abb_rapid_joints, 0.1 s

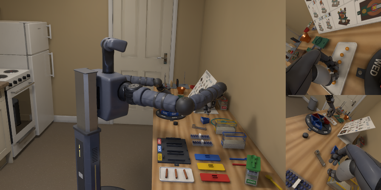R joints 98 86 -91 87 122 -73 -52, 480 -460 152, 2 6 -100, 62 78 6, 15, tips 15 32 124, 23 62 126, 7 62 125, -10 40 66, -22 39 59. L joints 78 19 -84 71 46 -66 59, 702 66 24, 4 0 -100, -100 0 -4, 5, tips 15 -35 124, 24 -55 126, 7 -57 126, -10 -40 59, -21 -40 53. Torso joints 652. Base. Camera -924 -1321 744, 66 69 -29, 72 -69 3
T_ROB_R: MoveAbsJ [98.5,85.5,-90.7,87.4,122.1,-72.6,-52.0], vmax, fine, tool0;
T_ROB_R: g_MoveTo 14.9;
T_ROB_R: Set_thumb [14.6,31.9,124.4];
T_ROB_R: Set_index [23.5,61.8,125.9];
T_ROB_R: Set_middle [6.6,61.8,125.2];
T_ROB_R: Set_ring [-10.0,39.9,65.7];
T_ROB_R: Set_little [-21.7,38.9,59.4];
T_ROB_L: MoveAbsJ [78.1,18.7,-84.0,70.8,45.7,-65.6,59.4], vmax, fine, tool0;
T_ROB_L: g_MoveTo 5.2;
T_ROB_L: Set_thumb [14.8,-35.4,124.3];
T_ROB_L: Set_index [23.8,-54.6,125.6];
T_ROB_L: Set_middle [6.9,-56.5,125.6];
T_ROB_L: Set_ring [-9.9,-40.2,58.7];
T_ROB_L: Set_little [-21.4,-40.0,53.3];
Set_torso [651.9];
Set_base [0.0,0.0,0.0];

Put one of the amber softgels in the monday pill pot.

T_ROB_R: MoveAbsJ [98.5,85.6,-90.7,87.5,122.2,-72.6,-52.1], vmax, fine, tool0;
T_ROB_R: g_MoveTo 15.5;
T_ROB_R: Set_index [23.4,61.8,125.9];
T_ROB_R: Set_middle [6.6,61.9,125.1];
T_ROB_R: Set_ring [-10.0,40.0,65.9];
T_ROB_R: Set_little [-21.5,38.9,59.4];
T_ROB_L: MoveAbsJ [80.8,19.2,-82.2,73.5,47.4,-69.7,58.9], vmax, fine, tool0;
T_ROB_L: g_MoveTo 0.0;
T_ROB_L: Set_thumb [15.7,-43.2,122.0];
T_ROB_L: Set_index [22.8,-50.7,124.3];
T_ROB_L: Set_middle [6.5,-51.6,123.6];
T_ROB_L: Set_ring [-10.4,-40.8,58.1];
T_ROB_L: Set_little [-21.1,-40.3,52.7];
Set_base [0.1,0.0,0.0];
